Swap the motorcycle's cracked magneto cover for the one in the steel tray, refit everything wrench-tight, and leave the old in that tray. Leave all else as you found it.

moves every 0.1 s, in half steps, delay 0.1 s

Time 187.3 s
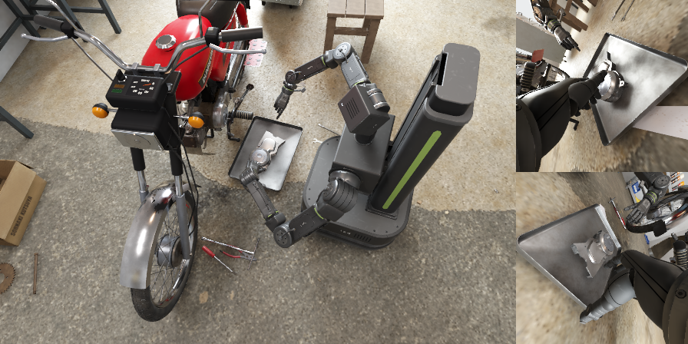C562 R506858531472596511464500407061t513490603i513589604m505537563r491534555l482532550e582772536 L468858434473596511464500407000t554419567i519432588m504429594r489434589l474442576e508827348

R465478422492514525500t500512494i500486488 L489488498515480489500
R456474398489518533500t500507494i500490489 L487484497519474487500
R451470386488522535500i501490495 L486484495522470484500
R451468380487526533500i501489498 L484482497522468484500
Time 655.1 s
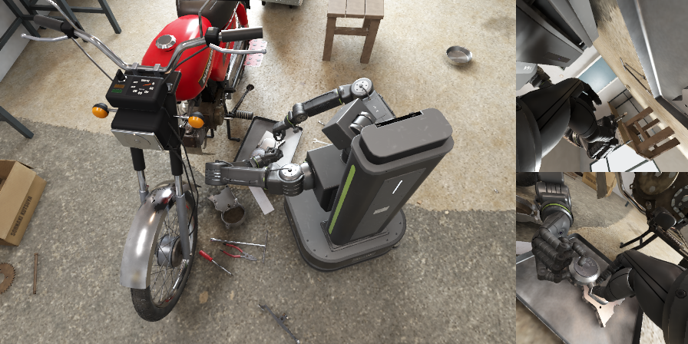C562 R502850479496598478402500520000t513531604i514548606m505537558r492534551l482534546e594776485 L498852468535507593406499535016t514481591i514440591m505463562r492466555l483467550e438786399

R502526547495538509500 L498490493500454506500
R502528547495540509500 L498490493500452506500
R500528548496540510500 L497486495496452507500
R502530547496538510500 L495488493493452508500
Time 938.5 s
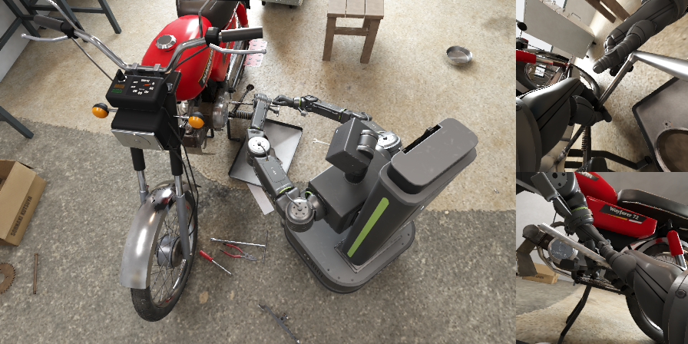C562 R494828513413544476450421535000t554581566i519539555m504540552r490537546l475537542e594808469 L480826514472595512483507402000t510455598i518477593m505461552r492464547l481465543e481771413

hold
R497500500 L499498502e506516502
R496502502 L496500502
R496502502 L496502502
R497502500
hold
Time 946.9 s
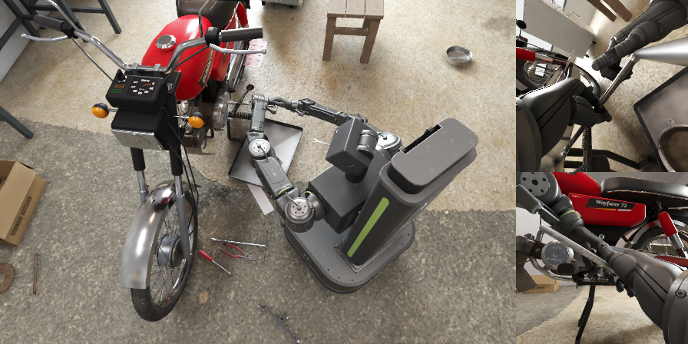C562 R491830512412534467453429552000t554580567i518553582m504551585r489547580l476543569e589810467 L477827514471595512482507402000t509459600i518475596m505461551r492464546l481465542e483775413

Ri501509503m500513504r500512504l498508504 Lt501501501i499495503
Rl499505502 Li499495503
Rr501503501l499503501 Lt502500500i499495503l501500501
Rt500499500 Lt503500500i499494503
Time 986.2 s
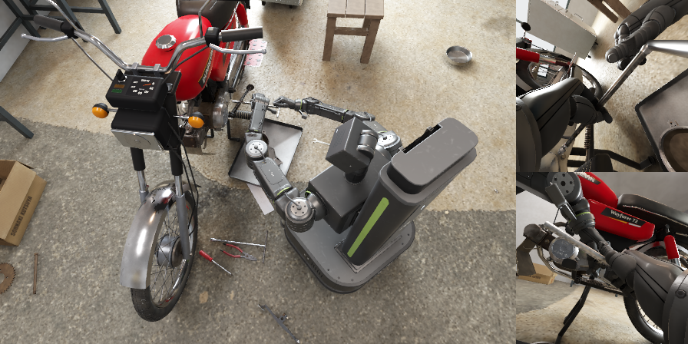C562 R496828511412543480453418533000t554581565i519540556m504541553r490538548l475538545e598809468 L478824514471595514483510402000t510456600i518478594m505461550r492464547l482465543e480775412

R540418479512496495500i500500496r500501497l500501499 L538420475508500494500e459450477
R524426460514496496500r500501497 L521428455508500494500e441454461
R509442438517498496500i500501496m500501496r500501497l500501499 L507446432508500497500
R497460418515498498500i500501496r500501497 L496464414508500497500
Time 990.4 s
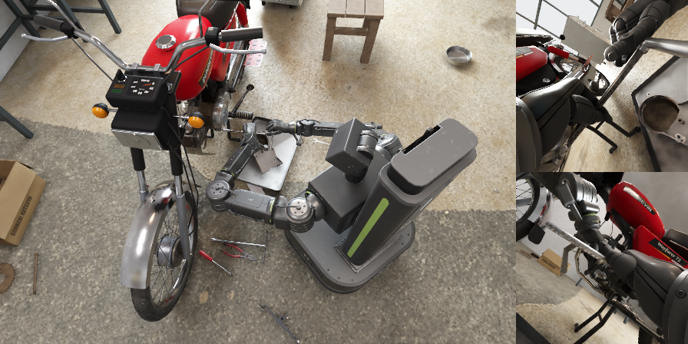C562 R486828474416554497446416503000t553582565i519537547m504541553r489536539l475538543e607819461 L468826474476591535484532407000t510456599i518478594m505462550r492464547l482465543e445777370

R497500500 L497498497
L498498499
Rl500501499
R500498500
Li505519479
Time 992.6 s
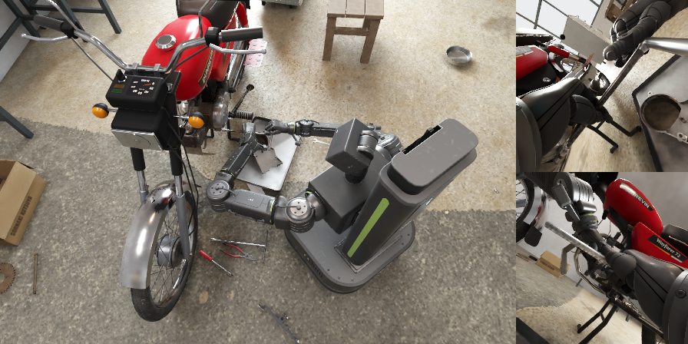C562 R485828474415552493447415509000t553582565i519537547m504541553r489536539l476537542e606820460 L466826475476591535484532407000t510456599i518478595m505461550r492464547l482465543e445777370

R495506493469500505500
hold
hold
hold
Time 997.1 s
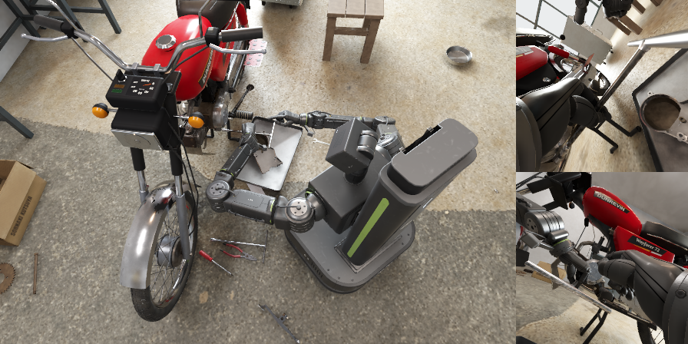C562 R499815476414548485450417523000t529569579i524595601m505533557r492531557l480531556e620813464 L466826474476591535484532407000t508461602i516470600m505461550r492464547l481465543e445777369

Rt499498501m500501498l501501496 Li502499500
Rm500500499l501500498
Re500490506 Lt505494498i501498501
Rt500499500 Li500499501
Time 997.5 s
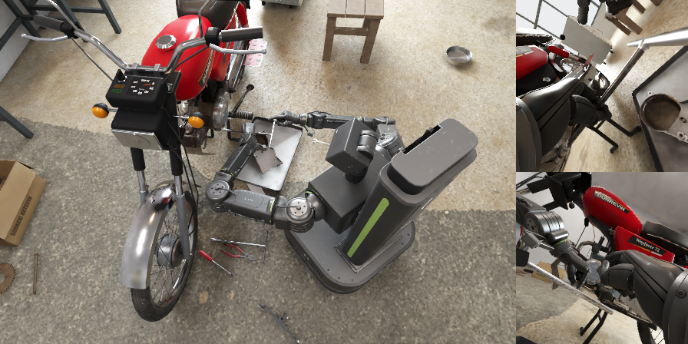C562 R499815476414548485450417523000t528566580i524592602m505534554r492531550l481532547e620813464 L466826474476591535483532407000t510460602i517469600m505461551r492464547l481465543e445777369

Re501478514
Re501476517
Lt505495499i500501500
R500502494502504504500e498502499 L500496500t506494498i499501499
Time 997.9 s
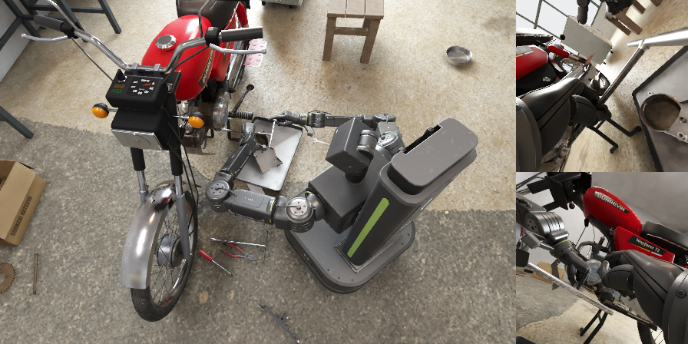C562 R499815476414548485450417523000t528566579i524592602m505534554r492531550l482531546e620810466 L466826474477591535484532407000t509460602i517468601m505461551r492464547l481465543e445777369

R496508483506512511500e496548465 L499494502
R494514473511520518500 Li499502499
R497518470514526523500 L499496502t508492498i500500501
R497518470516528524500
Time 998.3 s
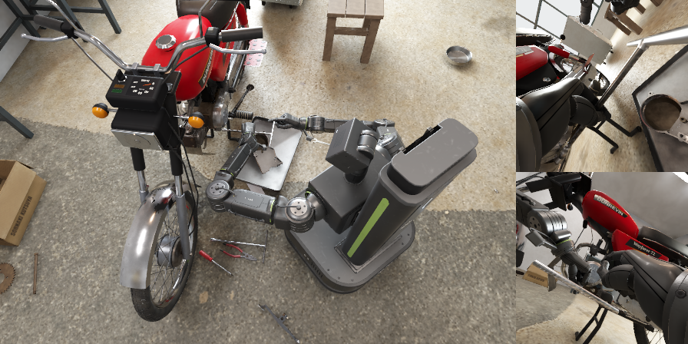C562 R498816474411544491455414523000t528566579i524592602m505534554r492531550l482531546e620815462 L466826475477591535484532407000t507461602i516469601m505461551r492464547l481465543e445777370

R497520470516528524500
R499524489511524521500
R504534520
R509554548
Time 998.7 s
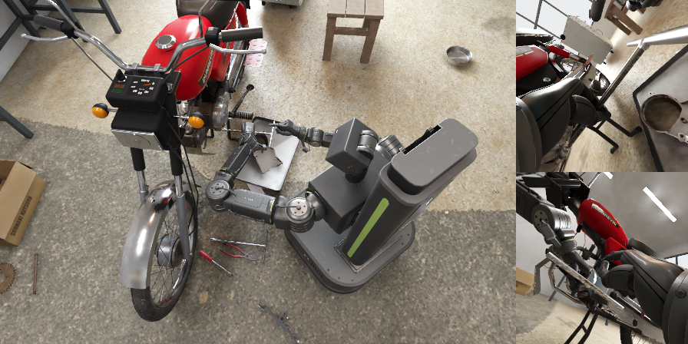C562 R497820471405530510472406521000t528566579i524592602m505534554r492531550l482531546e617831444 L466826475476591535484532407000t508461603i516467602m505462551r492464547l481465543e445777370

R510578559499502502500
R507600543497500500500
R502614510
R493606465497500500500 L497498500
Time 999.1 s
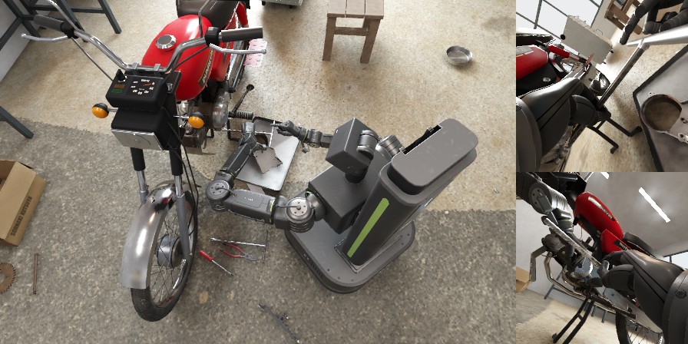C562 R499833479405529511474406522000t528566579i524592601m505534554r492531550l482531546e615830446 L466826475476591535484532407000t508461603i516467602m505462551r492464547l481465543e445777370

R486586422i500499501
R482546394496500499500
R480500384e504530432
R483450398497500500500i501496502e513520445
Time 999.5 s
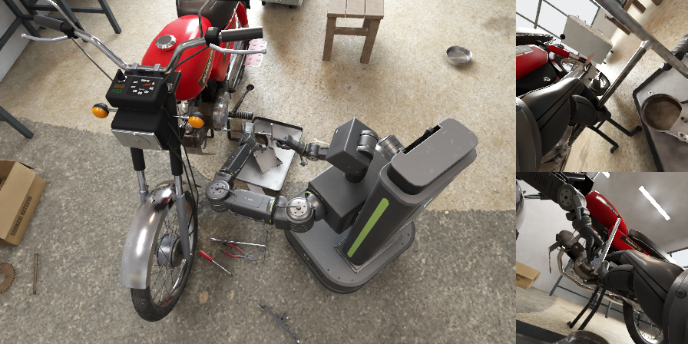C562 R496846467405529510474406524000t528566579i524595601m505534554r492531550l482531546e611835439 L465826475476591535484532407000t508461603i516467602m505461551r492464547l481465543e445777370

R486410424i501496501e518510468
R495390466499500502500e517500493 L500498500
R502384510497498500500
R511402555
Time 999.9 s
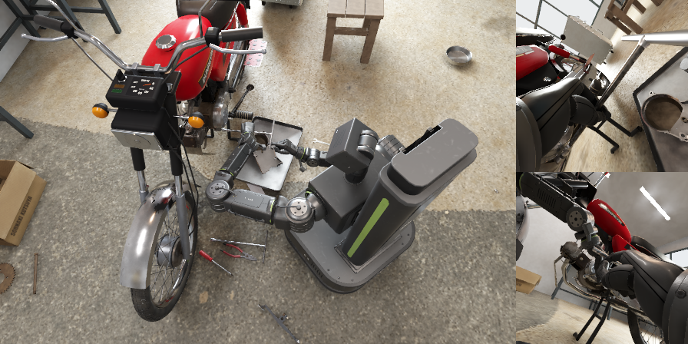C562 R494835455405529511474407525000t528566579i523589603m505534554r492531550l482531546e614838431 L465826475476591535484532407000t508462603i516467602m505461551r492464547l481465543e445776370

R516432591499498502500 L500500500
R519476609497500503500i500503499
R520524611i500504499
R516566588496502502500 L498498499
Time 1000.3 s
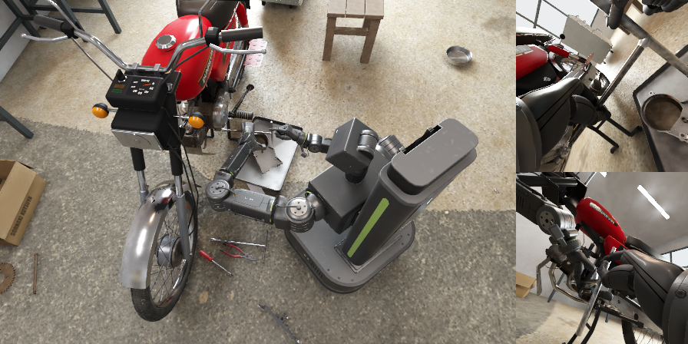C562 R497823470405529509474407526000t528566579i526589603m505534554r492531550l482531546e616833441 L465826475477591535484531406000t508461603i516466602m505461551r492464547l481465543e445776370

R511600555i499504499
R502612507496500499500i498502499
R494608458497500500500i497500500 L498494499
R485580417497500500500
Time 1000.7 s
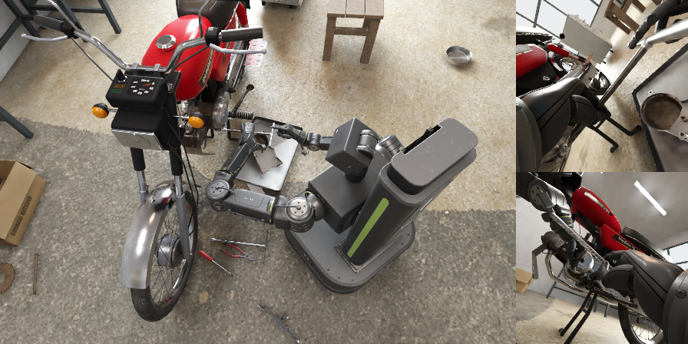C562 R498839478405529509475407528000t528566579i525597600m505534554r492531550l482531546e614828449 L465826475476591535484531406000t508461603i516466602m505461552r492464547l481465543e445776370

R480542389497500500500i499498501
R480492387i500497502
R482446396497500500500i501496502
R488408429497500500500i501495502
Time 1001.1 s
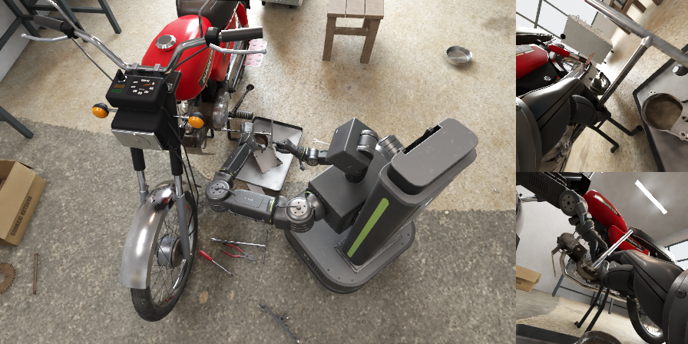C562 R495845460405529508475408530000t528566579i522595601m505534554r492531550l482531546e612835438 L465826475476591535484532407000t508462603i516467602m505461551r492464547l481465543e445776369

R495386469497500500500i502498501
R504386520i502499500 L499500502
R511402563499500502500i502500500e507482543
R518438595497500503500i502500500e511464579
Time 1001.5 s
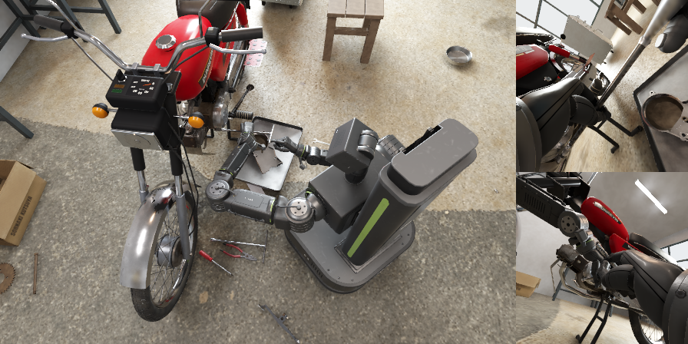C562 R494827456405529508475408531000t528566579i524589603m505534554r492531550l482531546e614838430 L465826475477591535484532407000t508461603i516467602m505461551r492464547l481465543e445776370

R520482611
R518530606496500502500i500501499
R517574587i499501499
R511596552i498502499
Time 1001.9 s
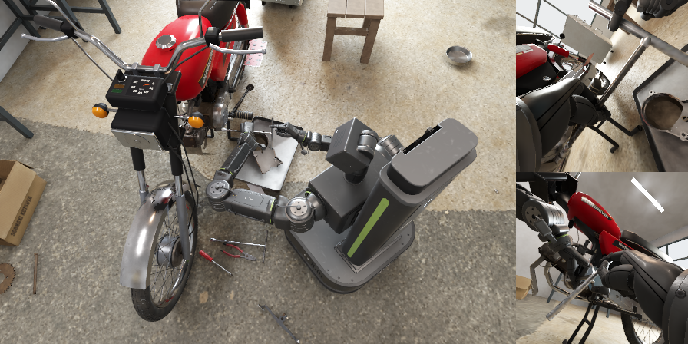C562 R497824472404528507476409532000t528566579i527589603m505534554r492531550l482531546e616831445 L465826475476591534484531406000t508461603i516465603m505461551r492464547l481465543e445776370

R504600514497500500500i498503499
R499586483i498502499
R495566466i498500500 L500494500
R495546461 L500494500
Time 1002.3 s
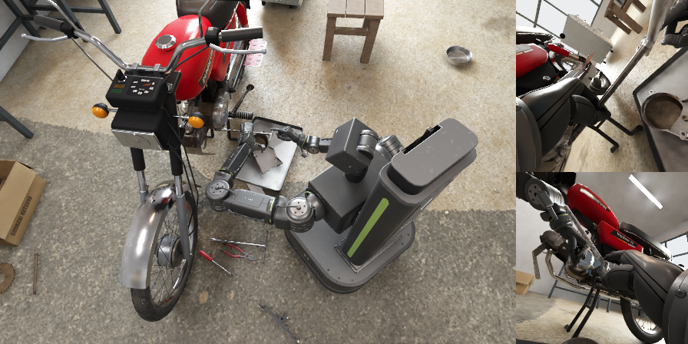C562 R498840477404528507476409534000t528566579i525595601m505534554r492531550l482531546e613829448 L464826475476591535484531406000t508461603i516466603m505461552r492464547l481465543e445776370

R493530462498500499500i499499501
R494518471i499498501
Ri500497501
Ri500495502
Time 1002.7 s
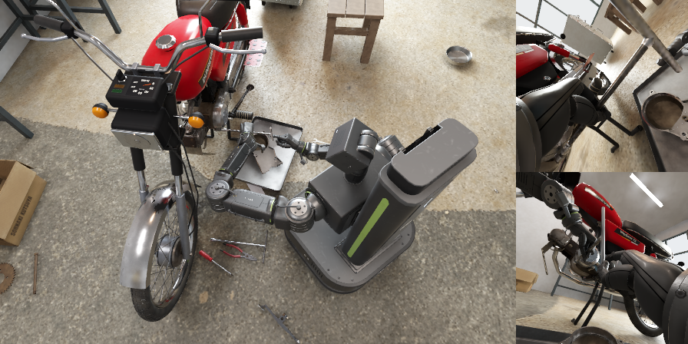C562 R497847471404528507476410535000t528566579i523596601m505534554r492531550l482531546e612831444 L464826475476591535484532407000t508461603i516466602m505461552r492464547l481465543e445776370

R500498497i501495502
hold
Ri502497501
hold
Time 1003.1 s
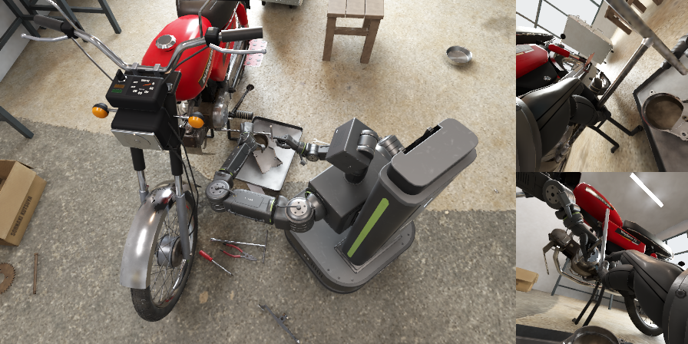C562 R497847470404528507475410535000t528566579i523592602m505534554r492531550l482531546e611832444 L464826475477591535484532407000t508461603i516466602m505462552r492464547l481465543e445776370

hold
hold
Re498508487
Ri501499500
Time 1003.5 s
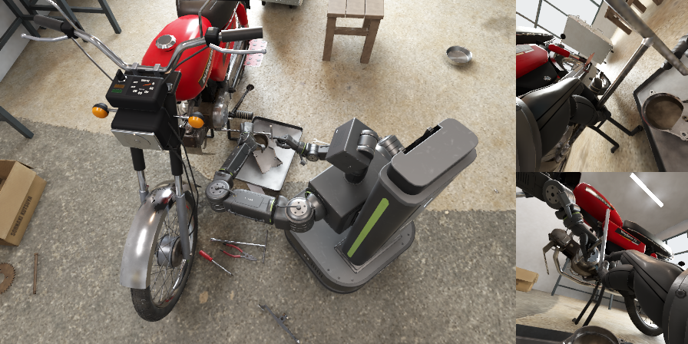C562 R497847470404528507475410535000t528566579i524591602m505534554r492531550l482531546e611832444 L464826475477591535484532407000t508461603i516466602m505462552r492464547l481465543e445776370

R497502482e496518468 L503496500
R493504457e499522459 L504496501
R487488427502502501500e502526443
R484464409e509524444
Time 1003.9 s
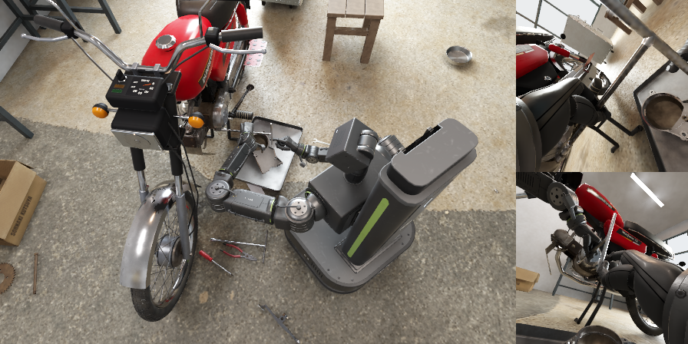C562 R496847468404529506475410535000t528566579i524592602m505534554r492531550l482531546e611834440 L464826475477591535484532407000t507462603i516466602m505461552r492464547l481465543e445776370

R485430417e514514459
R490402441i502499501e516506479
R498386485e514498499
R506388527i502501500
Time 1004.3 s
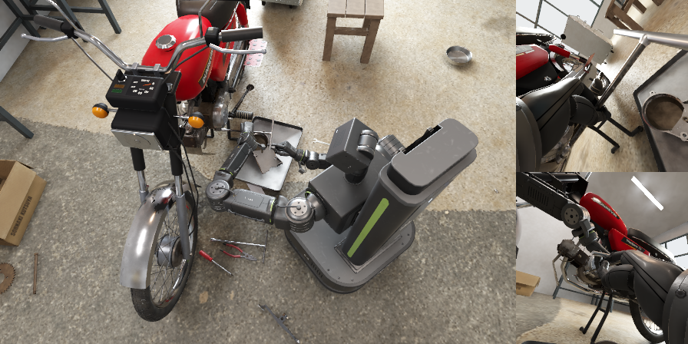C562 R494838455404528508476409535000t528566579i524590603m505534554r492531550l482531546e613837432 L465825475477591535484532407000t507462603i516467602m505461551r492464547l481465543e445776370

R513412570
R519444599i500502499
R520494611
R518538606500500500500i499503499
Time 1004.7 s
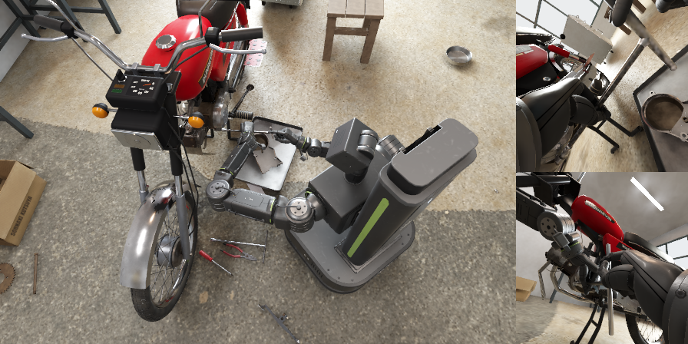C562 R495823463404528507476409535000t528566579i526589603m505534554r492531550l482531546e615835437 L465826475477591535484532407000t508461603i516466602m505461551r492464547l481465543e445776370

R515578580i499504499 L498498499
R510604546
R501610496i498501499
R491602452i497499500 L498494499
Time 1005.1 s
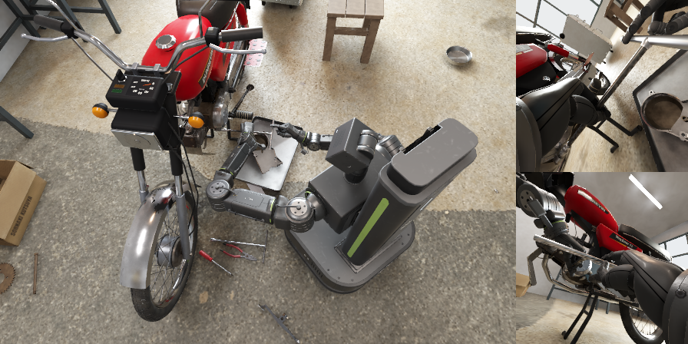C562 R498835478404528507476409534000t528566579i527596601m505534554r492531550l482531546e615827450 L465826475476591534484531406000t508461603i516465603m505462552r492464547l481465543e445776370

R484572415i496497501
R480534392i498497501
R480484389i499497501 L500494500
R482442399i501497501
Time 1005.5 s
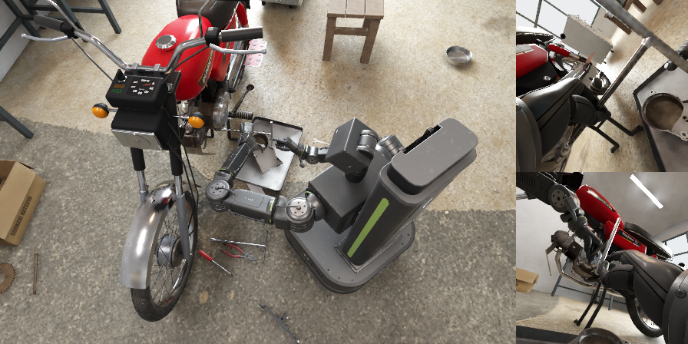C562 R495846464404528507476409535000t528566579i522595601m505534554r492531550l482531546e612832443 L464826475476591535484532407000t508462603i516466602m505462552r492464547l481465543e445776370

R489406434i501497501
R495386475i501497501
R505388525i502498501 L500500500
R513404564i502500500
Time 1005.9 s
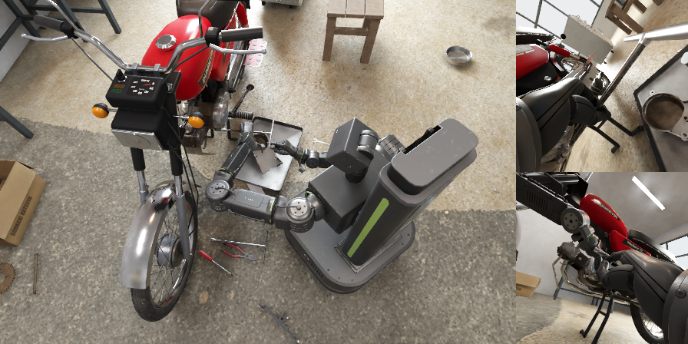C562 R493832454404529507476410535000t528566579i522589602m505534554r492531550l482531546e614837433 L464825475477591535484532407000t508462603i516466602m505461551r492464547l481465543e445776370

R518442595i502502500e514464576
R520482611i501503499
R518530606
R517570590i500503499
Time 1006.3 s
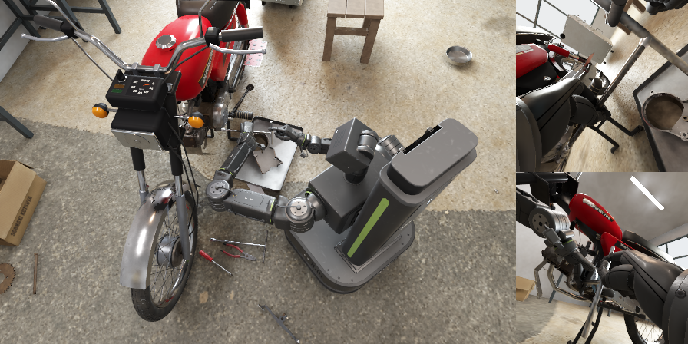C562 R496823469404528507476409534000t528566579i526590603m505534554r492531550l482531546e615832442 L464826475477591535484531406000t508461603i516465603m505461551r492464547l481465543e445776370

R510598549i499503499 L498496499
R503614508i498502500
R493602457
R486582419i498498501
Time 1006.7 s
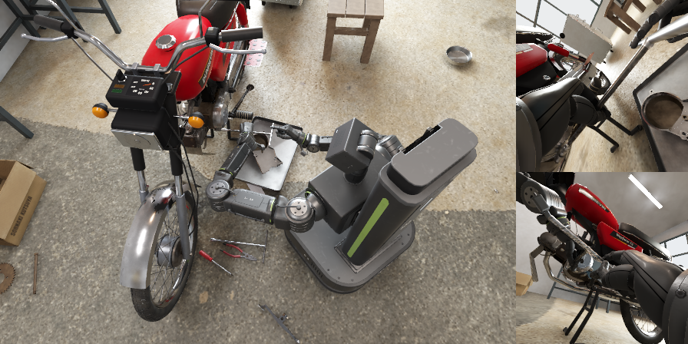C562 R497839477404528507476409534000t528566579i526597600m505534554r492531550l482531546e614827451 L464826475476591535484531406000t508461603i516465603m505462552r492464547l481465543e445776370

R482538394i498498501 L500494500
R480496387i499497501
R482448402i500497501 L500496500
R487412427i501497501
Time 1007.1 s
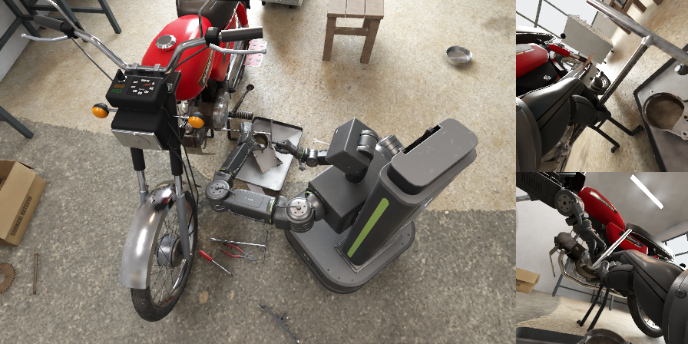C562 R494845460404528507476409535000t528566579i522595601m505534554r492531550l482531546e612833442 L464826475477591535484532407000t508462603i516466602m505461552r492464547l481465543e445776370

R494390471i502497501e513512467
R502384513i502498501 L499500502
R511402557i502499500
R517430590
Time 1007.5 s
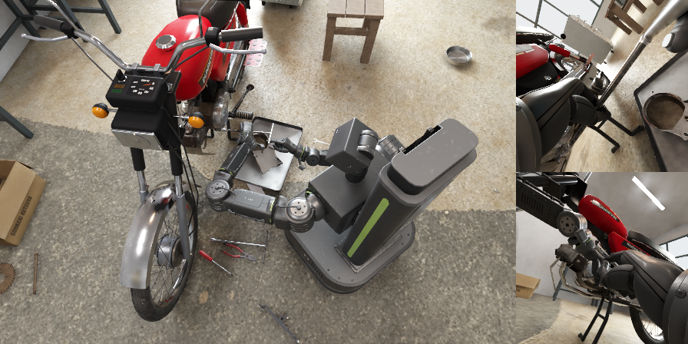C562 R493828456404529507475410535000t528566579i523589603m505534554r492531550l482531546e614836434 L464826475477591535484532407000t508462603i516466602m505461551r492464547l481465543e445776370

R520476608i501501499
R520520611i500503499
R516554591i500503499
R513574564i499503499
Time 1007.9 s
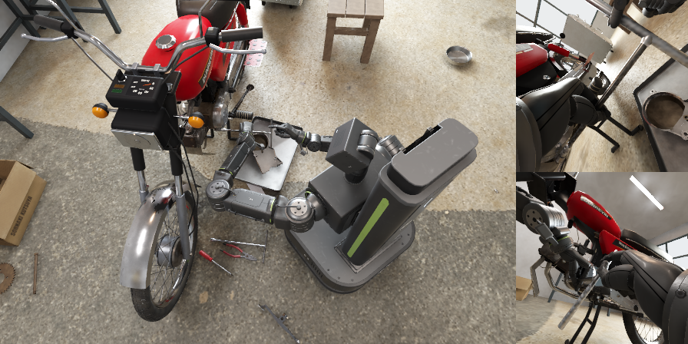C562 R496825473404528507476409534000t528566579i526590602m505534554r492531550l482531546e616830446 L464826476476591535484531406000t508461603i516465603m505461552r492464547l481465543e445776370

R508576531i498502499 L500494497
R503570508
R501556493
R498542487i498499501 L500494500
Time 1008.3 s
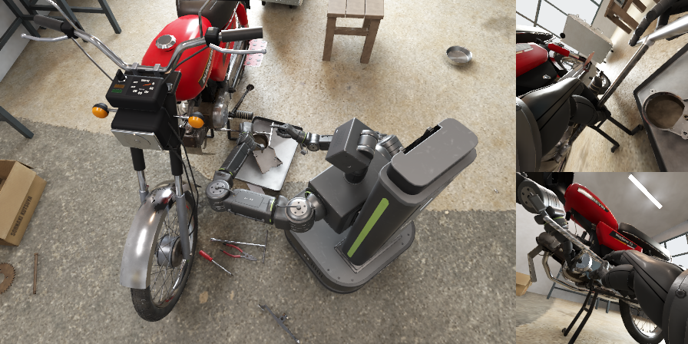C562 R497837478404528507476409534000t528566579i525595600m505534554r492531550l482531546e614826452 L463826475476591535484532406000t508461603i516465603m505462552r492464547l481465543e445776370

R498528487
hold
Ri500496502
hold
